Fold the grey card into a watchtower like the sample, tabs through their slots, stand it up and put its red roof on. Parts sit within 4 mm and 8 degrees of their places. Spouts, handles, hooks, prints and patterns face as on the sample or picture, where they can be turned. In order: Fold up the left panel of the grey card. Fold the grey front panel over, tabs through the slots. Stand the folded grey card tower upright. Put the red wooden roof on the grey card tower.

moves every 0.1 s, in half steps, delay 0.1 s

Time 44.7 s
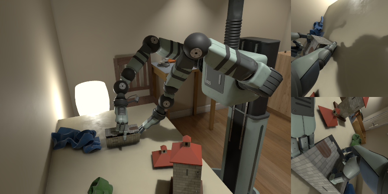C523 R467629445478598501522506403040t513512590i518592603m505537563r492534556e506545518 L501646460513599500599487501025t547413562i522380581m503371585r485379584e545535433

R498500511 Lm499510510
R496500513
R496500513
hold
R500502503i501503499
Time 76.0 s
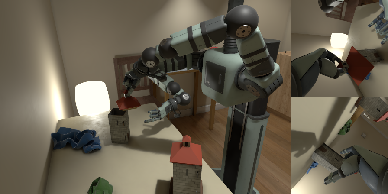C523 R497622467405525517481498402060t512490603i513589604m505536562r492534555e500580533 L477582447452587487527501404007t513476604i514450605m505463553r491464546e568516406

L472504524501536501500
L472508524500536500500
L474514525500536500500
L477520525500534500500
L485528516501522501500
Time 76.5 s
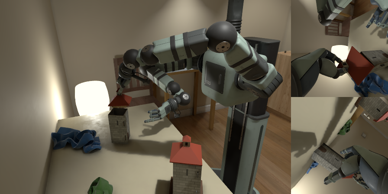C523 R497622466405525517481498402060t512490603i513589604m505536562r492534555e500580533 L468584455450587505492501400007t513476604i514450605m505463553r491464546e555527409

L495534506501508501500
L503522500
hold
hold
hold
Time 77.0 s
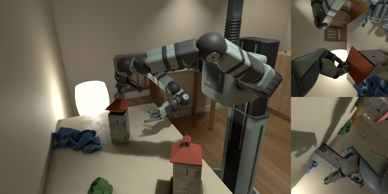C523 R497622467405525517481498402060t512490603i513589604m505536562r492534555e500580533 L466590457451586510482501402007t513476604i514450605m505463553r491464546e551532410

hold
L499508499501500501500
L497516494504500501500
L497518494
L500514497
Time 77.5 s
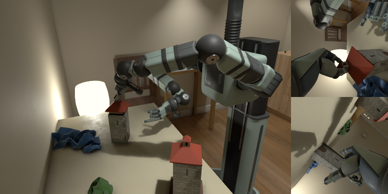C523 R497622467405525517481498402060t512490603i513589604m505536562r492534555e500580533 L465592456450586512482503402007t513476604i514450605m505463553r491464546e550534409

L504512501
L504512501
L503514500
L503514500
hold
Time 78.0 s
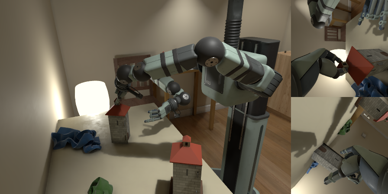C523 R497622467405525517481498402060t512490603i513589604m505536562r492534555e500580533 L465596456450586512482503402007t513476604i514450605m505463553r491464546e549536409

hold
Lt505472488i505527486
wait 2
Lt503485496i503514495
Lt500501500i501500500
L501502501
Li499500500
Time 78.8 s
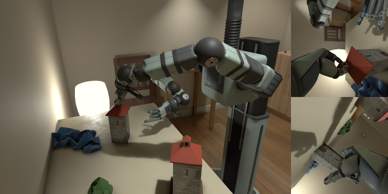C523 R497622467405525517481498402060t512490603i513589604m505536562r492534555e500580533 L465597456450586512482503402009t513477605i514449606m505463553r491464546e549536409

Lt500500499i499500500
Li499499500
L503498500t500504500i499495499
Lt500507500i500489499m500502503r500501504
Lt500509500i500488499m500501506r501502505
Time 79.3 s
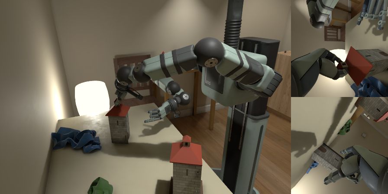C523 R497622467405525517481498402060t512490603i513589604m505536562r492534555e500580533 L465597456450586512482503402012t513480604i513447606m505463553r491464546e549536409

Lt500509500i500489500m500501506r501502506
Lt500510500i500490500m500500505r500501505
Lt500509500i500490500m500499504
Lt500505500r500500502
hold
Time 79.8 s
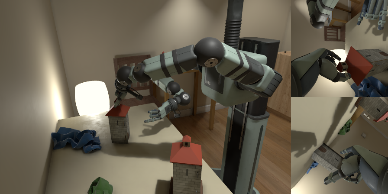C523 R497622467405525517481498402060t512490603i513589604m505536562r492534555e500580533 L465597456450586512482503402034t513494604i513429605m505464561r492466554e549536409

Lr500500501
hold
L506488500
L510472498
L516458498
L523450499
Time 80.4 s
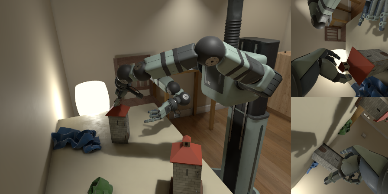C523 R497622467405525517481498402060t512490603i513589604m505536562r492534555e500580533 L466594456450586512482503402039t513496604i513426605m505463562r492466555e550535409

L538450503e529468483
L560452509
L574456515
L583458517
L574466517
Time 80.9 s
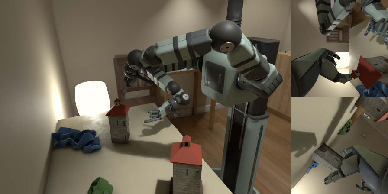C523 R497622466405525517481498402060t512490603i513589604m505536562r492534555e500579533 L478582458450586512482503402039t513496604i513426605m505463562r492466555e560523405

L556476514
L531486507
L514494502
hold
hold
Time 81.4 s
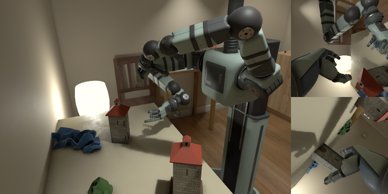C523 R497622466405525517481498402060t512490603i513589604m505536562r492534555e500579533 L490576461450586512482503402039t513496604i513426605m505463562r492466555e570516403

hold
hold
hold
hold
hold
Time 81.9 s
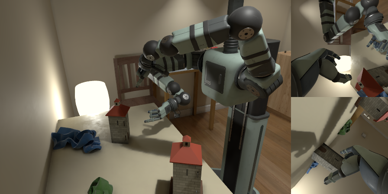C523 R497622467405525517481498402060t512490603i513589604m505536562r492534555e500579533 L490576461450586512482503402039t513496604i513426605m505463562r492466555e570516403

hold
hold
hold
hold
hold
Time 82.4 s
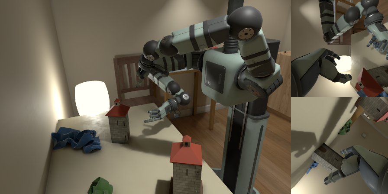C523 R497622467405525517481498402060t512490603i513589604m505536562r492534555e500579533 L490576461450586512482503402039t513496604i513426605m505463562r492466555e570516403

done
